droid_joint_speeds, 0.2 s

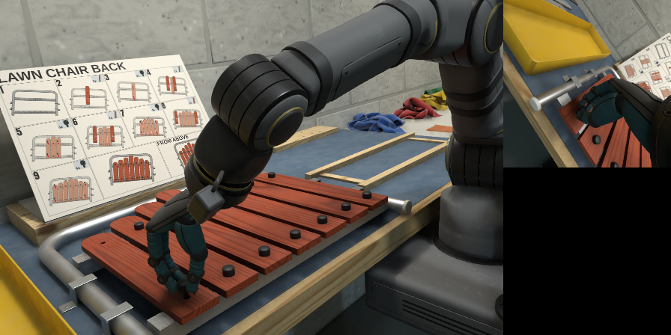R joints -99 31 -17 75 -28 63 79, 183 513 60, 0 0 -100, 96 28 0, 8, tips 13 30 104, 20 51 105, 5 50 105. Torso joints 429. Base. Camera -165 706 289, 72 -63 -27, -68 -73 -10

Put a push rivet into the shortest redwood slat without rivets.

[0.00, 0.01, 0.00, 0.03, -0.01, -0.04, 0.03, 1.00, 0.000, 0.000, 0.000, 0.000, 0.000, 0.000, 0.000, 0.000, 0.000, 0.000, 0.000, 0.000, 0.00]
